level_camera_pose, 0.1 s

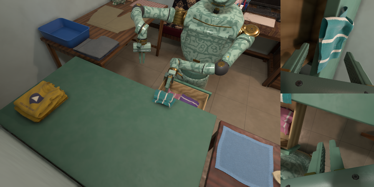R 34 651 831, 4 97 -26, -100 4 -2, 10. L 207 768 690, -36 37 -86, -15 -93 -34, 70. Base. Camera 1541, 3 77 64, 100 -3 0
R509663458504597474400504498010 L552692423464537414485407466070 B500500500

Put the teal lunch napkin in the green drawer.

L551693421463534413487406469070
